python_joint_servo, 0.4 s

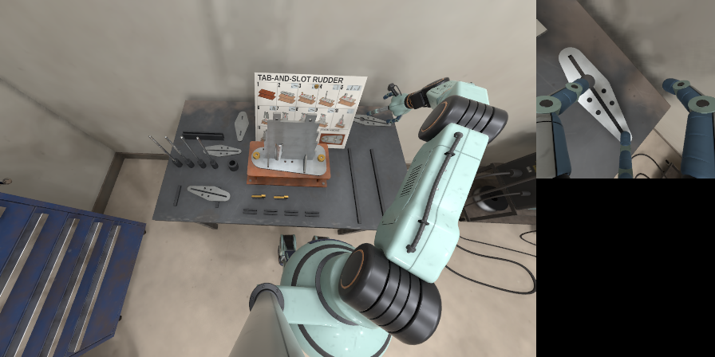R joints 30 68 47 40 44 16, 683 -304 817, 47 17 -86, 33 -94 -1, 114, tips 0 -65 147, 57 33 147, -56 32 147. Torso joints 276. Base. Camera 29 213 1500, 37 2 -93, 5 -100 0
arm.servo_j([0.528, 1.184, 0.825, 0.691, 0.775, 0.280])
arm.gripper.move(0.114)
arm.move_thumb(0.000, -0.065, 0.147)
arm.move_index(0.057, 0.033, 0.147)
arm.move_middle(-0.056, 0.032, 0.147)
torso.move(0.276)
base.move(0.000, 0.000, 0.000)

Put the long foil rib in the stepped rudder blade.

arm.servo_j([0.527, 1.190, 0.826, 0.693, 0.767, 0.283])
arm.move_index(0.057, 0.032, 0.147)
arm.move_middle(-0.055, 0.032, 0.147)
